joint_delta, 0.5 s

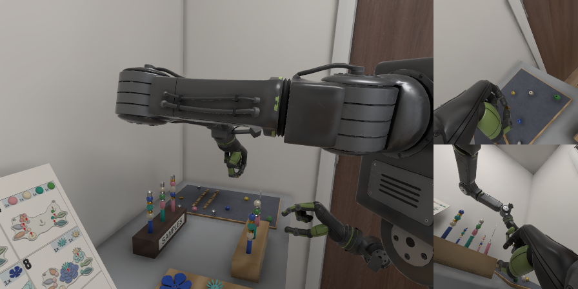R joints 9 21 -67 96 29 31 -3, 315 137 60, 41 87 -26, 27 16 95, 15, tips 15 26 125, 15 68 125, 7 43 74, -10 40 66, -22 39 60. L joints 95 62 -106 106 88 -41 1, 494 229 124, 0 1 -100, -73 68 1, 1, tips 18 -34 106, 19 -57 108, 6 -44 64, -10 -42 58, -22 -41 52. Torso joints 476. Base. Camera -271 478 404, 95 -23 -21, -22 -97 3

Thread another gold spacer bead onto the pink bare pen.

R498502505514503488497499t500500500i500501501r500500500l500500500 L529539511528691432201499t500497499i501504498m500500500r500500500l501501500 T494
